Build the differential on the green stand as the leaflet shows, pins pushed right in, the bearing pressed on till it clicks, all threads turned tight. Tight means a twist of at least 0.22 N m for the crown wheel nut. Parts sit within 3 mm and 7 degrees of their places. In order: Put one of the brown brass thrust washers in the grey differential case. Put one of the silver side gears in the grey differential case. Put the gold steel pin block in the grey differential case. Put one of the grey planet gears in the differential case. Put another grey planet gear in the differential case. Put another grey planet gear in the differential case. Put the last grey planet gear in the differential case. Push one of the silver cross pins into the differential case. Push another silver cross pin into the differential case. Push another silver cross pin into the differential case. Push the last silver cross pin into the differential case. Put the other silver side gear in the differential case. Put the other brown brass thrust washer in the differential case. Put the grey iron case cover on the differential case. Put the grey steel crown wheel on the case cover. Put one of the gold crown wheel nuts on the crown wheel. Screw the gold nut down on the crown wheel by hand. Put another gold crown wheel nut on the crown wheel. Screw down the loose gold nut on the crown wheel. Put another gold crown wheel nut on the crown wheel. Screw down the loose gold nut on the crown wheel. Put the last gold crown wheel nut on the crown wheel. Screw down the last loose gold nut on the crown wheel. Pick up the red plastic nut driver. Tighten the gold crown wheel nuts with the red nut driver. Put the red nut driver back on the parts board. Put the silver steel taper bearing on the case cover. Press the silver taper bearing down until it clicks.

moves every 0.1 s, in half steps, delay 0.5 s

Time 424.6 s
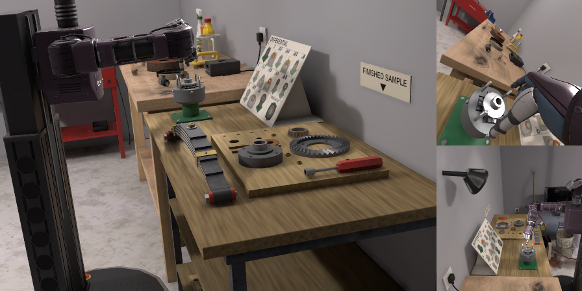C518 R465580735503598519517481597058t513491604i512586605m506537562r492534555l482533550e467545637

R548500401495528504500t501511496i501490499e494492414
R548500401495528504500t500507499i500495500e489490412
R548498401495530503500t500503500i501495500e485494418
R549498399495530503500e481496418
R550500401495530504500e477492424
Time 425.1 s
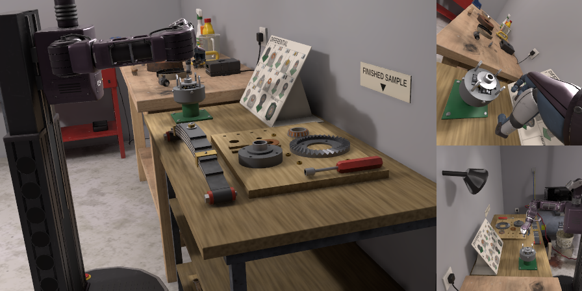C518 R475580714505599516537484592028t514511592i513566592m506537562r492534555l482533550e468544619

R550500401495530504500t500502500
R550500401495530503500
R550498401495530503500t501503500
R549498403495528503500t500500499i500498499
R550498401495530503500t500503499i500495499m500500498r500500499l500500498
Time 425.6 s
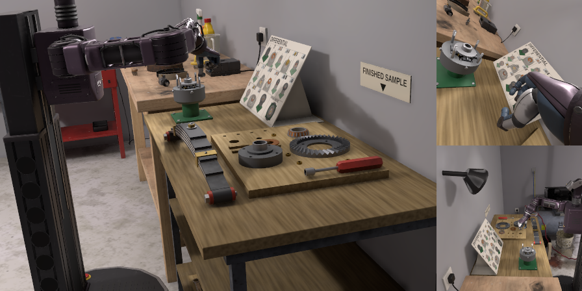C518 R487580691505599512558488581018t514517591i514558592m506537562r492534555l482533550e465543602

R550498401495530503500t500501500i500499500m499500500r499500500l500500499
R550500401495530504500t500504499i500497499m500500499r500500499e470494457
R550500401497530504500t500501501i499503501m500500501r500500501l500500501
R549502403496530502500
R548518406495528503500
